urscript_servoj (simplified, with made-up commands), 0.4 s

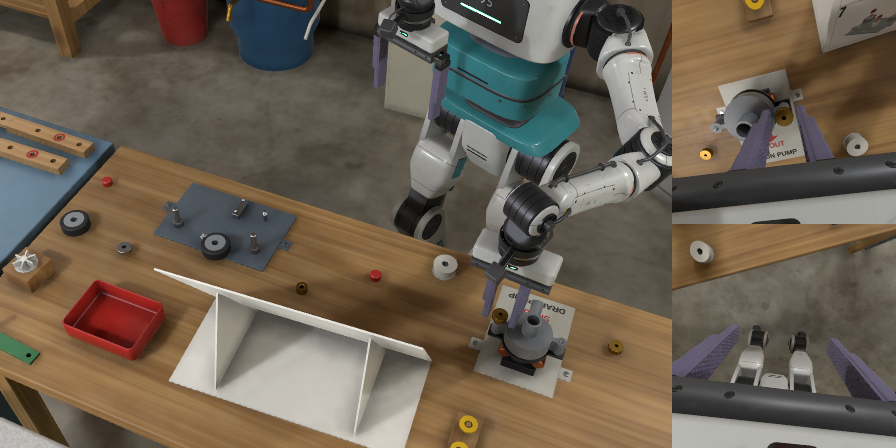R joints 113 12 -86 96 -67 96 -94, 373 7 1093, 0 0 -100, 0 -100 0, 128. L joints 79 45 -62 61 73 -104 -151, 570 403 961, 0 0 -100, 28 -96 0, 36. Torso joints 366. Base. Camera 1294 717 2002, -48 -47 -74, -70 71 1
right: servoj([1.9690, 0.2182, -1.4973, 1.6784, -1.1662, 1.6798, -1.6423])
right: rq_move(0)
left: servoj([1.3806, 0.7833, -1.0868, 1.0695, 1.2766, -1.8072, -2.6357])
left: rq_move(184)
set_torso([0.366])
set_base([0.000, 0.000, 0.0000])

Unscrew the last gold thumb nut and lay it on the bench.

left: servoj([1.3802, 0.7818, -1.0847, 1.0684, 1.2752, -1.8086, -2.6189])
left: rq_move(255)
set_base([0.000, 0.000, -0.0001])
